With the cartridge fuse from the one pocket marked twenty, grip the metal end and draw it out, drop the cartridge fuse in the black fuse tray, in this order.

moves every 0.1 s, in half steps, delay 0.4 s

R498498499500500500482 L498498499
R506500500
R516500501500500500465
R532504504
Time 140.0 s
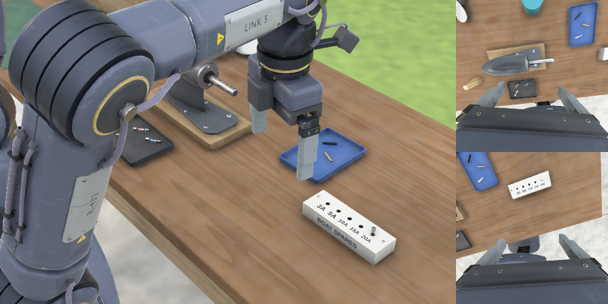C537 R515632427500600500545500411110e468563365 L482631511500600500545500411110e405564498

R546508508500500500461
R558518510
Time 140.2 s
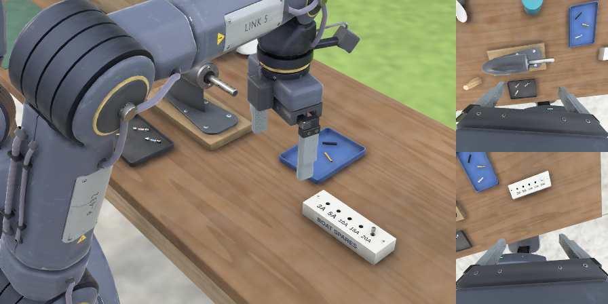C537 R516631427500600500545500411110e468563365 L482631511500600500545500411110e405564498

R568528511501500498472
R572538512
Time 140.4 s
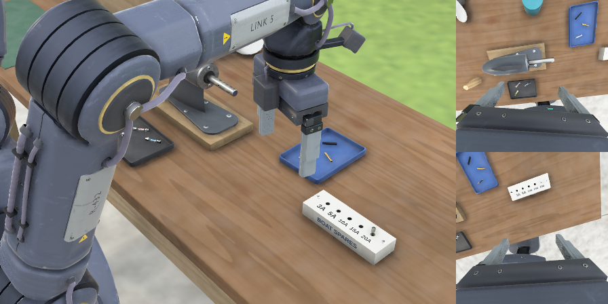C537 R518632427500600500545500411089e469563366 L482631511500600500545500411110e405564498

R572550512500500500479
R568560511
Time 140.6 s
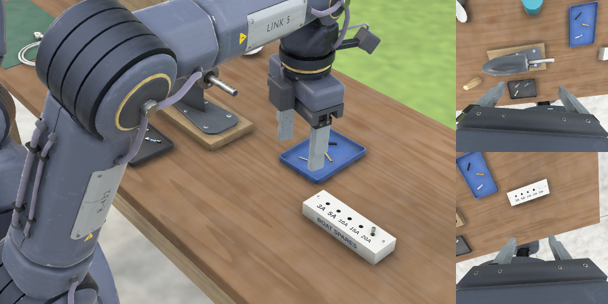C537 R524633428499600500545500411060e472564369 L482631511500600500545500411110e405564499

R562568509
R553568506
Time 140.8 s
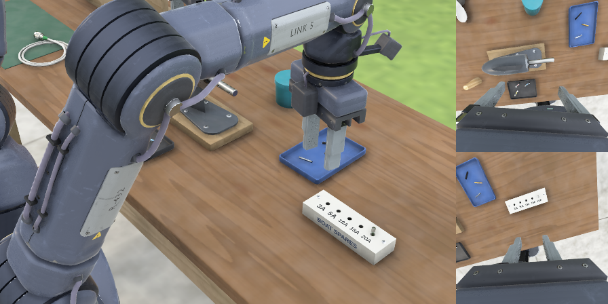C537 R532637430500600500545500411039e477566372 L482631511500600500545500411110e405564498

R542566507
R530558505
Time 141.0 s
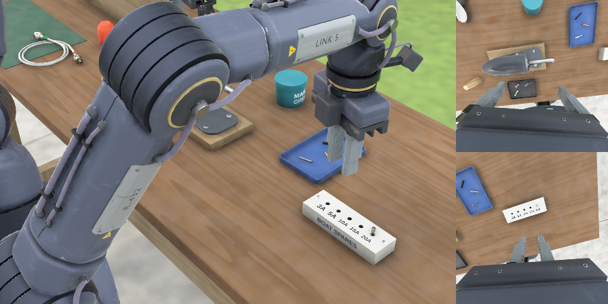C537 R540643431499600500545500411022e483569377 L482631511500600500545500411110e405564498

R518550504
R511534499
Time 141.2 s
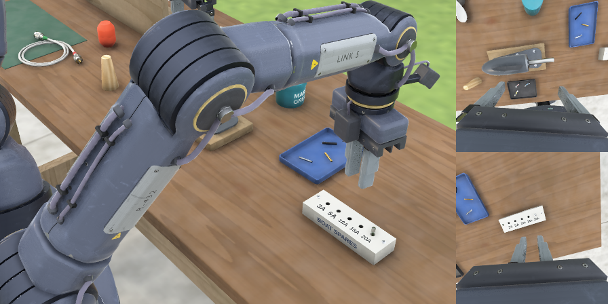C537 R546650432499600500545500411022e489573380 L482631511500600500545500411110e405564498

R506522500
R502512501
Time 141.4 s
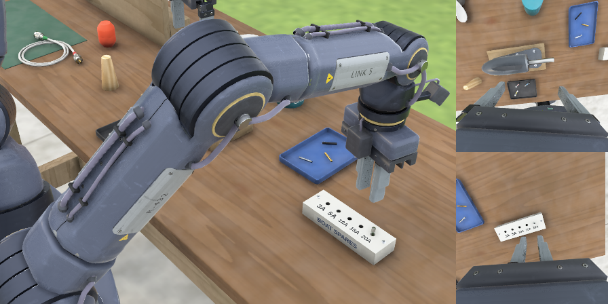C537 R551658433499600500545500411022e494576383 L482631511500600500545500411110e405564498

hold
hold
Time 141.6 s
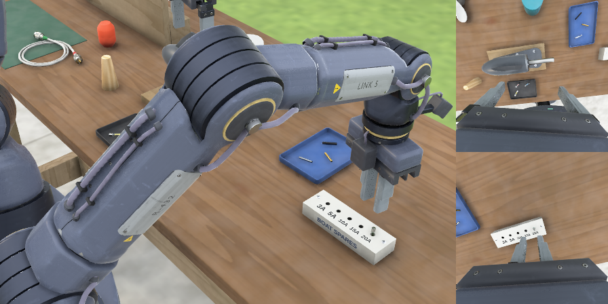C537 R553663433499600500545500411022e496579385 L482631511500600500545500411110e405564498

hold
hold
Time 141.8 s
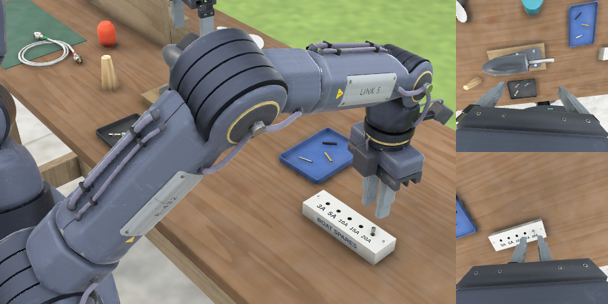C537 R553665433499600500545500411022e497580385 L482631511500600500545500411110e405564498

hold
R496496499
hold
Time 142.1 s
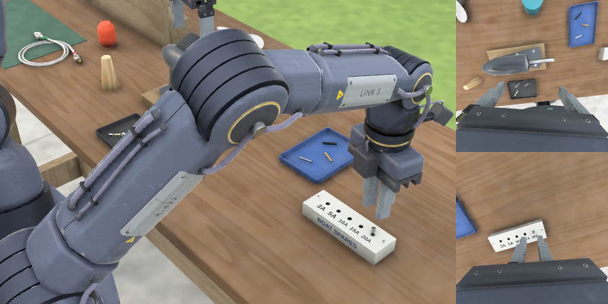C537 R553665434500600500545500411022e498580385 L482631511500600500545500411110e405564498

hold
R498500499
R499508497
R500518494
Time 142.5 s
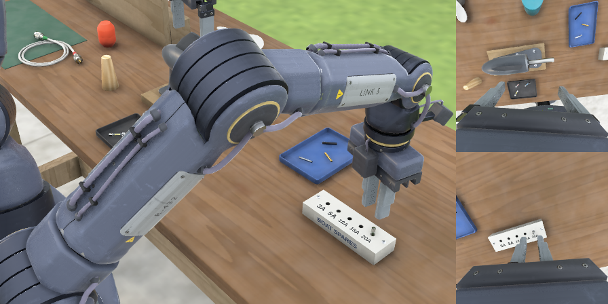C537 R553665433500600500545500411022e497580385 L482631511500600500545500411110e405564498

R500528494
R499532496
R499528497
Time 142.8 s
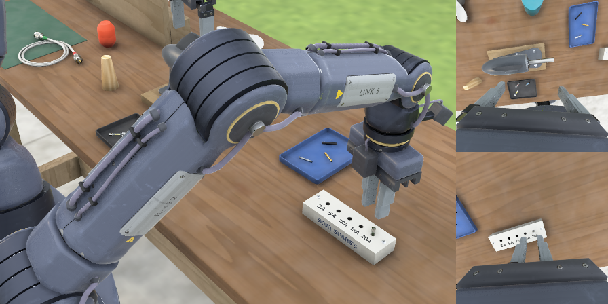C537 R553665434500600500545500411022e497580385 L482631511500600500545500411110e405564498

R499522497
R499516497
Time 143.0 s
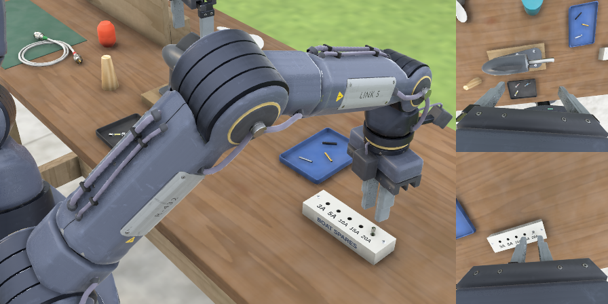C537 R553667433500600500545500411022e498580385 L482631511500600500545500411110e405564498

R498508499
R498502499
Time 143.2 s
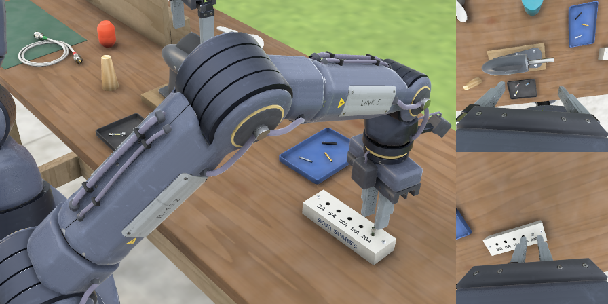C537 R553671433500600500545500411022e499581385 L482631511500600500545500411110e405564498

R498500499
hold
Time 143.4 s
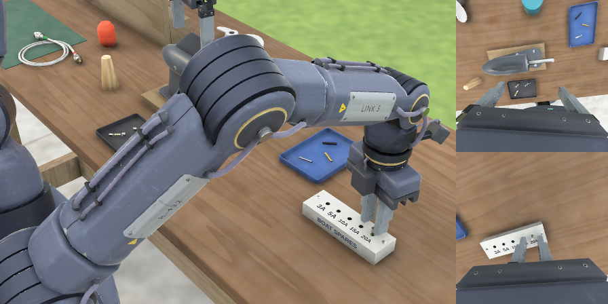C537 R553673433500600500545500411022e500582386 L482631511500600500545500411110e405564498

R498498499501500498496
hold
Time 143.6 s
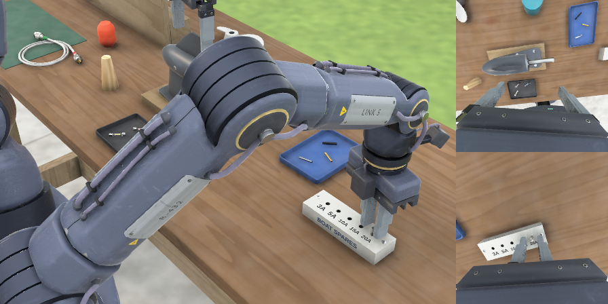C537 R553674432500600500545500411022e500582386 L482631511500600500545500411110e405564498

R498498499500500500500
hold
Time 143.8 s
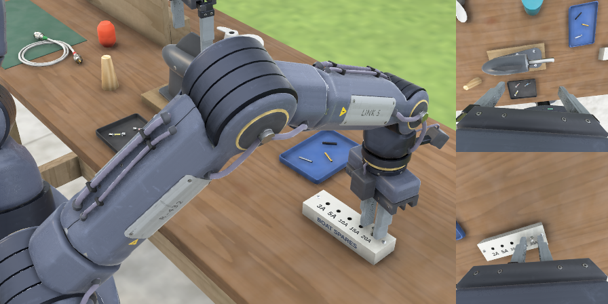C537 R553675432500600500545500411022e500582386 L482631511500600500545500411110e405564498

R498498499500500500496
R498498499500500500496
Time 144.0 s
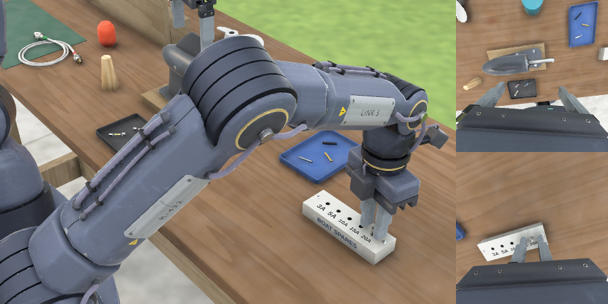C537 R553675432500600500545500411022e500582386 L482631511500600500545500411110e405564498

R498498499500500500496
R498498499500500500496
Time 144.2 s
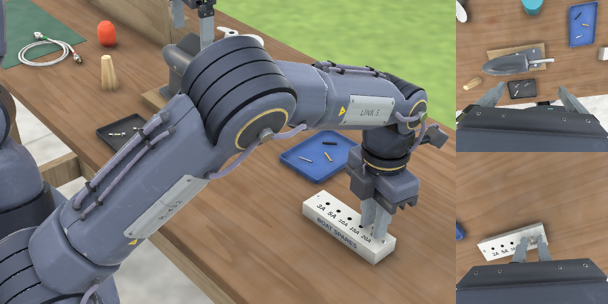C537 R553675433500600500545500411018e500582386 L482631511500600500545500411110e405564498

R498498499500500500497
hold
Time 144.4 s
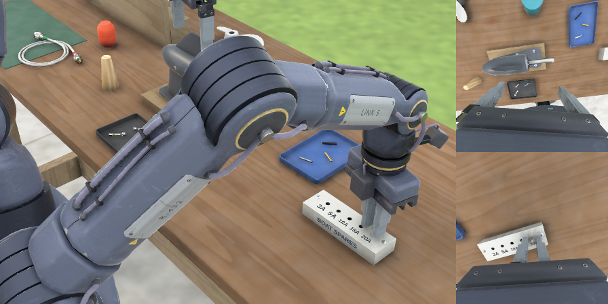C537 R553675433500600500545500411014e500582386 L482631511500600500545500411110e405564498

R498500499500500500497
hold
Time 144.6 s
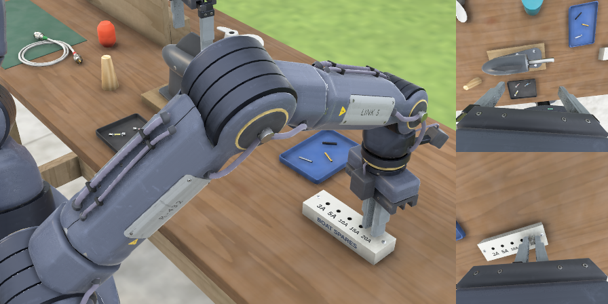C537 R553674433500600500545500411010e500582386 L482631511500600500545500411110e405564498

R498498499
R498494499
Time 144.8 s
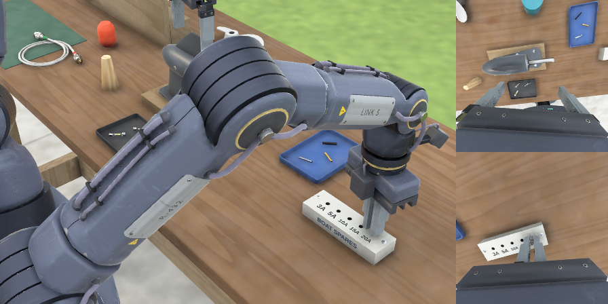C537 R553674433500600500545500411007e500582386 L482631511500600500545500411110e405564498

R498488499
R498480499500500500506
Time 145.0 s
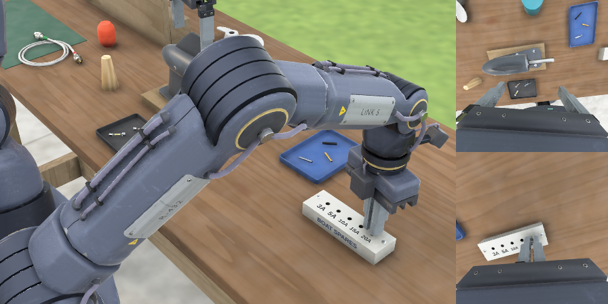C537 R553674433500600500545500411005e500582386 L482631511500600500545500411110e405564498

R498474499
R498470499
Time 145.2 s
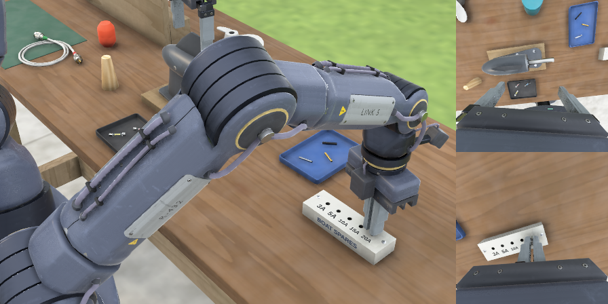C537 R553674433500600500545500411005e500582386 L482631511500600500545500411110e405564498

R498470499
R498474499
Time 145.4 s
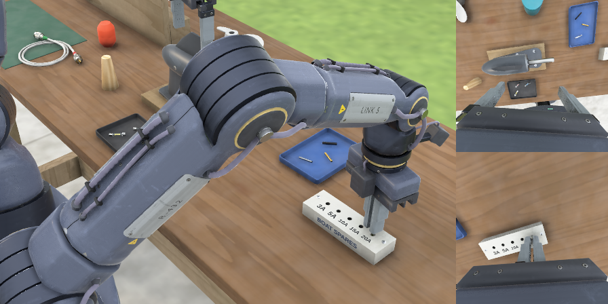C537 R553673433500600500545500411005e500582386 L482631511500600500545500411110e405564498

R500480500
R500488500
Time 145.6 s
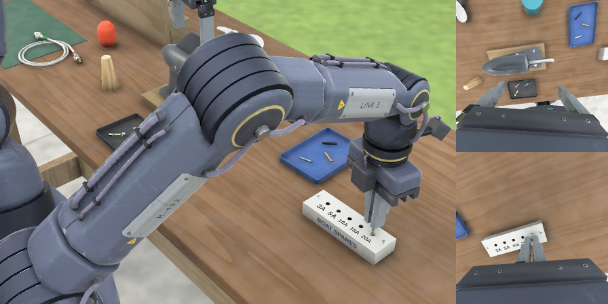C537 R553670433500600500545500411005e499581385 L482631511500600500545500411110e405564498

hold
hold
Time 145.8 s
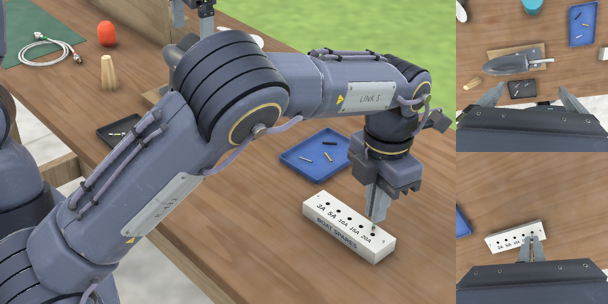C537 R553667433500600500545500411005e498580385 L482631511500600500545500411110e405564498

R485494500
R470490503
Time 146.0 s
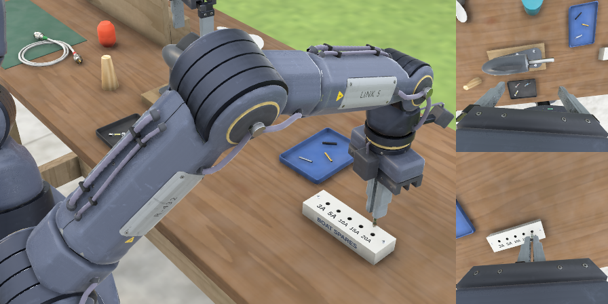C537 R554665433500600500545500411005e497580385 L482631511500600500545500411110e405564498

R455486509503496499500
R445484514505492497500
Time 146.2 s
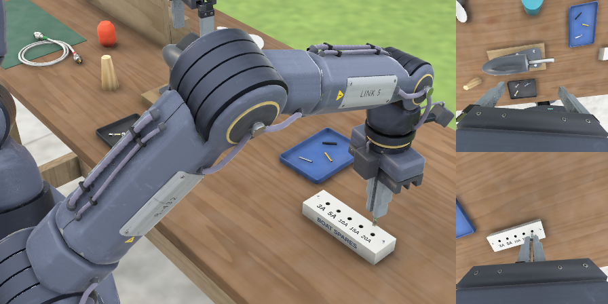C537 R554665433500600500545500411005e497580385 L482631511500600500545500411110e405564498

R430482524506488494500
R416484534509482492500
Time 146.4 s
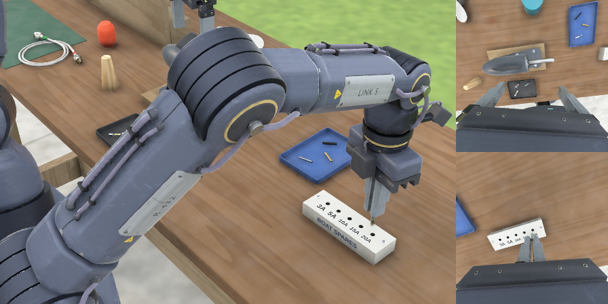C537 R552664433500600500545500411005e497579385 L482631511500600500545500411110e405564498

R410486541511478493500
R408488546511476493500
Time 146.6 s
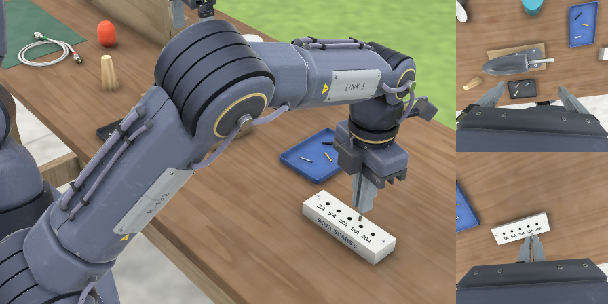C537 R547663434501600501547501412005e494577383 L482631511500600500545500411110e405564498

R409490549511478491500
R408494551513478492500
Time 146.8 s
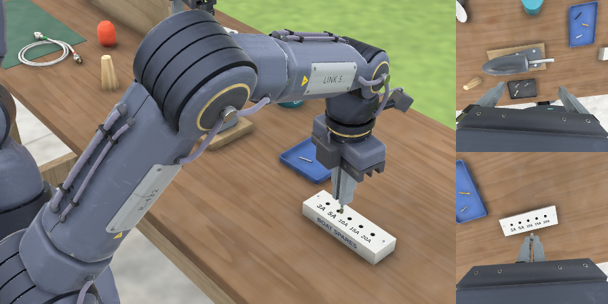C537 R538661437503600504551501414005e490573381 L482631511500600500545500411110e405564498

R407496554513476493500
R409496555511476491500
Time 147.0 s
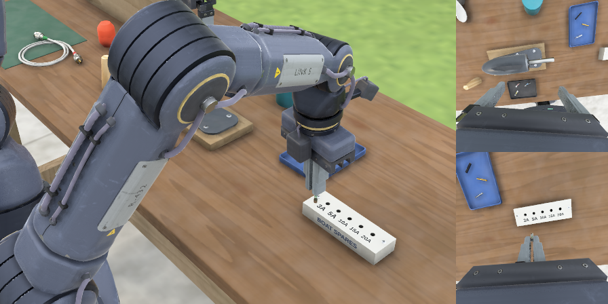C537 R528660442506600508559503419005e485570379 L482631511500600500545500411110e405564498

R408498557511478491500
R410500558511478491500
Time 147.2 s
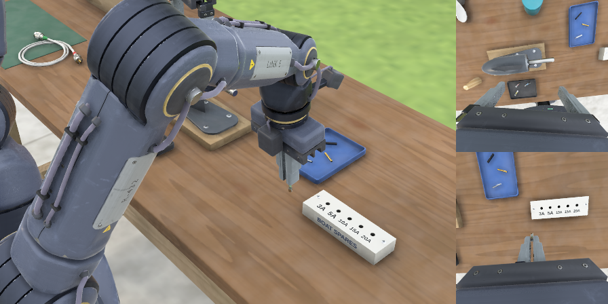C537 R519659448509599513565504424005e481568378 L482631511500600500545500411110e405564498

R410502560513476492500
R411504562513476492500
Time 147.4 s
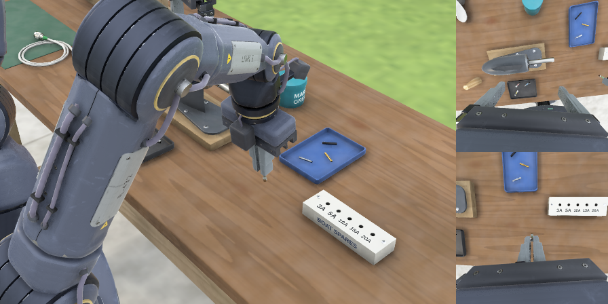C537 R509659454510598518572505431005e478566378 L482631511500600500545500411110e405564498

R413506563511478493500e494500540
R415508563511478493500e492502546
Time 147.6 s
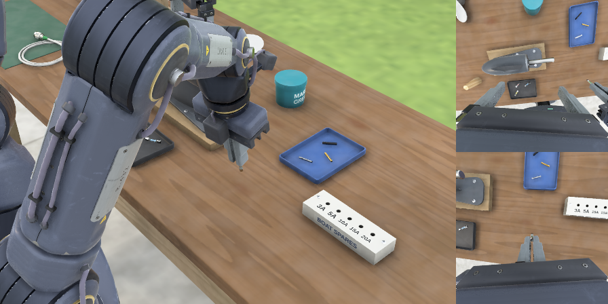C537 R499659460512597523578505437005e475565379 L482631511500600500545500411110e405564499

R416510566513478492500e486502552
R416512568513476492500
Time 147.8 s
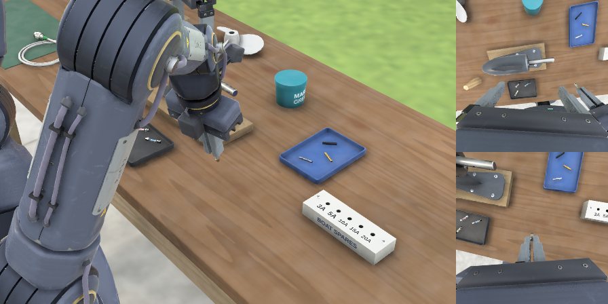C537 R489659467513595529583505445005e473564382 L482631511500600500545500411110e405564498

R419516569513476492500
R423520570511478491500
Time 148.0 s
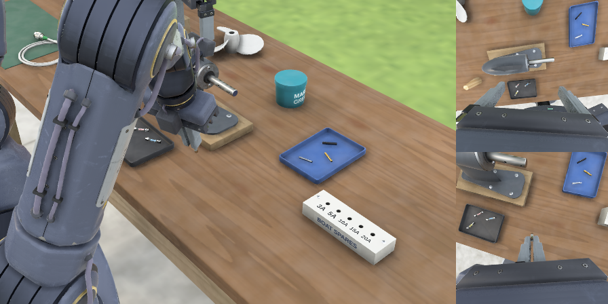C537 R480660474513593533588505452005e472564386 L482631511500600500545500411110e405564498

R433524567511482493500
R445524560508486494500
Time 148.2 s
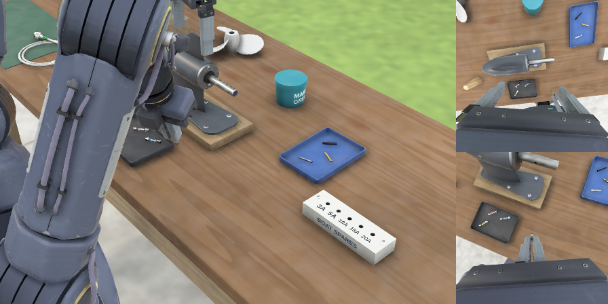C537 R471662481513591539592504460005e471564392 L482631511500600500545500411110e405564498

R459526550
R476522536503498499500
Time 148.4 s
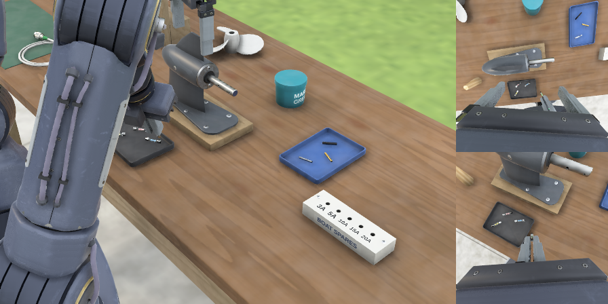C537 R462664489512589544595502469005e468565399 L482631511500600500545500411110e405564498

R486518525
R493512515
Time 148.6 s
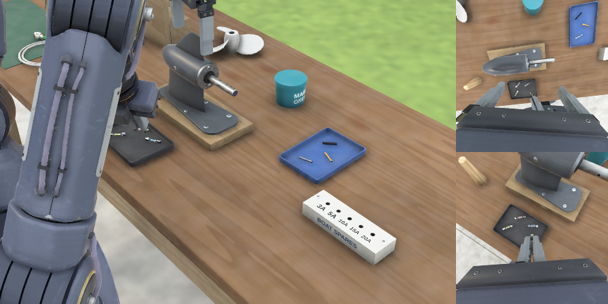C537 R456667496512587547597501475005e464566407 L482631512500600500545500411110e405564498

R498506506
hold
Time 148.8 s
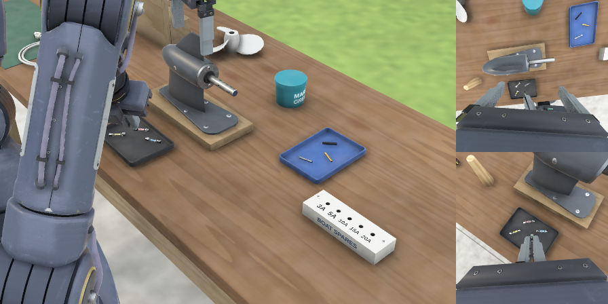C537 R452670502512587548597500477005e461568414 L482631512500600500545500411110e405564498

hold
hold
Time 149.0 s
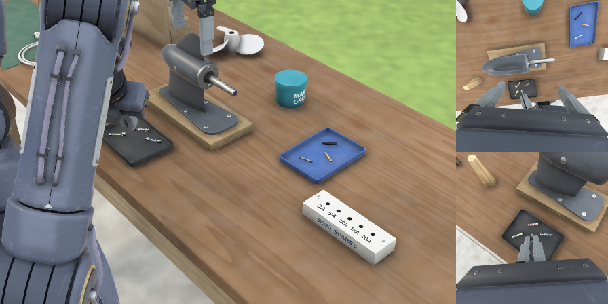C537 R450671504512587549597500477005e459569417 L482631512500600500545500411110e405564498

hold
hold
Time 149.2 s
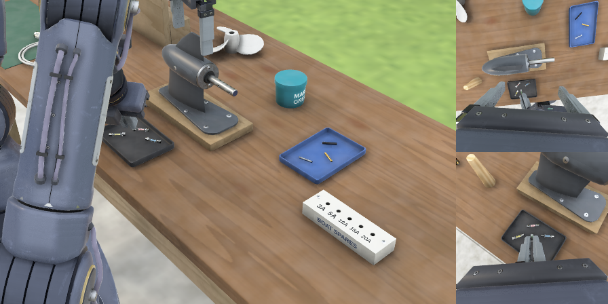C537 R450672505512587549597500477005e459570419 L482631512500600500545500411110e405564498

R501498496
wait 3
R497510495
R498518493
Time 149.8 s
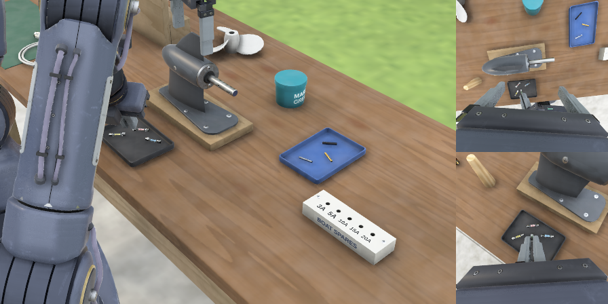C537 R451672505512587549597500477005e459570419 L482631512500600500545500411110e405564499

R498516493
R499510496500500500520
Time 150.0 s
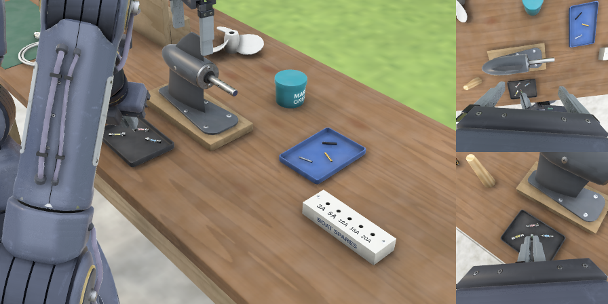C537 R451672505512587549597500477005e459570419 L482631512500600500545500411110e405564499

R499506497
hold
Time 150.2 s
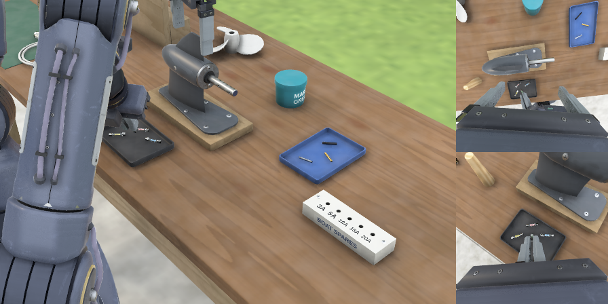C537 R451674504512587549597500477005e459570419 L482631512500600500545500411110e405564499

hold
hold
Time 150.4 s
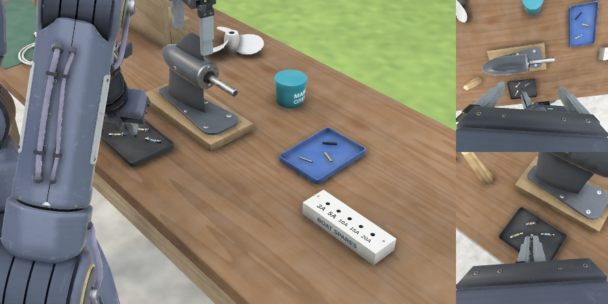C537 R451675504512587549597500477005e458570420 L482631512500600500545500411110e405564499

hold
R499496497500500500540
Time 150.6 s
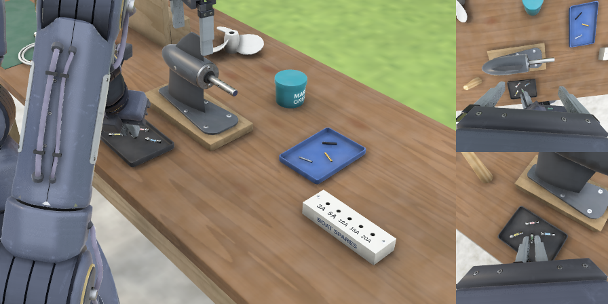C537 R451676504512587549597500477018e457571420 L482631512500600500545500411110e405564498

R494482494500500500540
R489466488500500500540
